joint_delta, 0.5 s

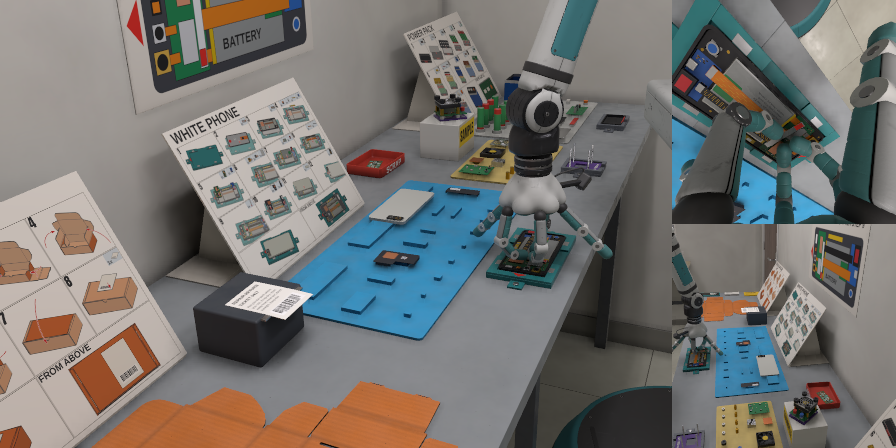R joints -31 31 128 8 21 -41, 397 218 22, -2 5 -100, 44 90 3, 14, tips 0 -15 132, 113 -37 129, 9 12 132, -9 12 133, -113 -37 129. Torso joints 705. Base. Camera 519 1361 576, 16 -90 -39, -99 -15 -6

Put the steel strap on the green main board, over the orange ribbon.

R500507499502493497493t500504500i500500500m497497500r503496500l500500500 B500500500
